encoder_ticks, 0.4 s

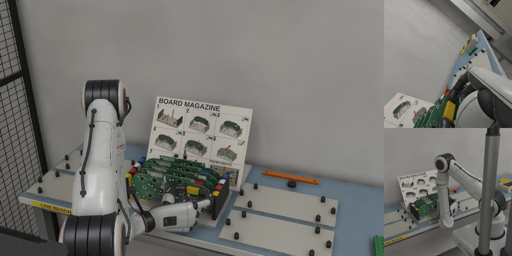R joints -23 54 131 97 -111 130, 601 -17 94, 100 -2 -2, -2 -100 -1, 27, tips 23 33 155, 24 98 156, 9 64 89, -14 61 80, -32 59 73. Torso joints 557. Base. Camera -508 -430 920, 83 31 -45, 35 -94 -1
1787,2659,3543,3153,787,3530,27,23,33,155,24,98,156,9,64,89,-14,61,80,-32,59,73,557,0,0,2048

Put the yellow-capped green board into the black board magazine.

1785,2613,3586,3153,789,3527,28,23,32,155,24,99,156,9,64,91,-15,60,81,-31,58,74,557,0,0,2048
